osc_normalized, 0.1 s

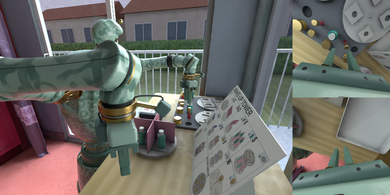R 532 -399 212, 0 0 -100, 68 -73 0, 17. L 521 225 125, 0 -1 -100, 60 -80 1, 37. Base. Camera 702 -601 469, -44 82 -37, 88 47 -4

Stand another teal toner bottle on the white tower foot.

[0.000, 0.002, 0.001, 0.000, 0.000, 0.000, 0.69, 0.010, 0.087, -0.014, 0.000, 0.000, 0.000, 0.32, 0.000, 0.000, 0.000]
